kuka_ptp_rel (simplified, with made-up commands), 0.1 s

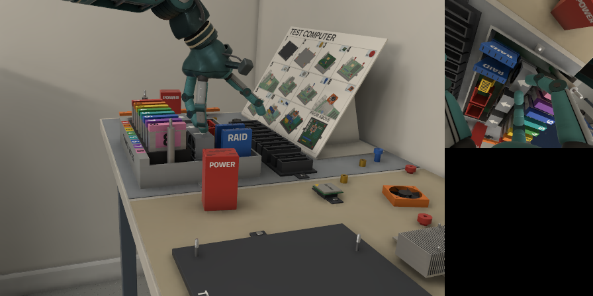R joints -23 36 47 -18 -46 -152, 595 195 102, 0 0 -100, -100 -6 0, 90, tips 0 -116 131, 19 11 153, -19 11 152. Torso joints 825. Base. Camera 385 -624 331, 27 91 -32, 96 -27 3

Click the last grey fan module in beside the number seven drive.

PTP_REL {A1 0.00, A2 0.29, A3 -1.26, A4 -0.30, A5 0.90, A6 0.43}
GRIP(89.8)
